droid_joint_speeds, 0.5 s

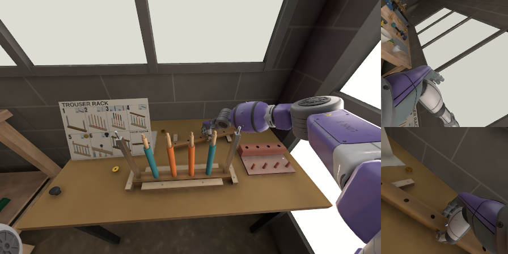R joints 100 56 -105 74 63 -27 48, 605 -362 31, 1 8 -100, 99 -12 0, 33, tips 15 20 124, 21 67 125, 4 68 125, -13 67 122. L joints 78 14 7 128 19 -86 96, 563 216 589, 75 -65 9, -65 -76 0, 96, tips 15 12 123, 21 -106 124, 4 -106 125, -13 -107 122. Torso joints 428. Base. Head -27 40. Camera 163 -38 559, 68 -34 -65, -45 -89 0

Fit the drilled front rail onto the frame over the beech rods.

[0.05, 0.04, 0.02, 0.07, 0.00, -0.06, -0.01, 0.81, 0.000, 0.002, -0.001, 0.000, -0.003, -0.001, 0.000, -0.002, -0.001, 0.000, 0.000, 0.000, 0.00, 0.00, 0.00, 0.00, 0.00, 0.00, 0.00, 0.00, 0.000, 0.000, 0.000, 0.000, 0.000, 0.000, 0.000, 0.000, 0.000, 0.000, 0.000, 0.000, 0.000, 0.000, 0.000, 0.000, 0.00, 0.00]
